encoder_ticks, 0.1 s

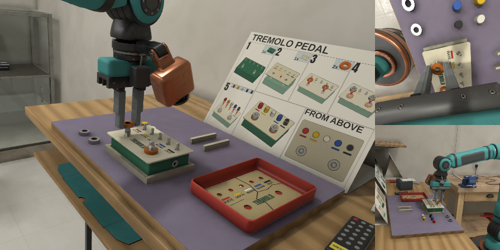R joints -20 -3 105 0 78 101, 586 186 92, 0 0 -100, 99 16 0, 25. Camera 354 -377 312, 52 78 -34, 85 -52 11
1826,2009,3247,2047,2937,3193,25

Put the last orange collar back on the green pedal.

1825,2011,3261,2047,2920,3193,0
